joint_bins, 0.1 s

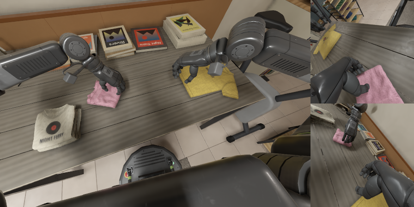R joints 107 72 -87 131 86 -60 19, 440 -201 901, 0 0 -100, 74 67 0, 34, tips 15 23 125, 21 71 126, 4 71 125, -13 71 121, -27 74 110. L joints 98 38 -90 98 104 -73 -51, 493 116 807, 8 25 -97, 29 92 26, 40, tips 15 -20 124, 21 -74 125, 4 -75 125, -12 -75 121, -28 -77 109. Torso joints 180. Base. Head -12 52. Camera 175 -17 1241, 44 -13 -89, -20 -98 4

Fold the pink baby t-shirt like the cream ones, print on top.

128 128 128 128 128 128 128 89 128 128 128 128 128 128 128 128 128 128 128 128 128 128 128 128 127 128 127 128 128 127 106 128 128 128 128 128 128 128 128 128 128 128 128 128 128 128 128 128 128 128 128 128
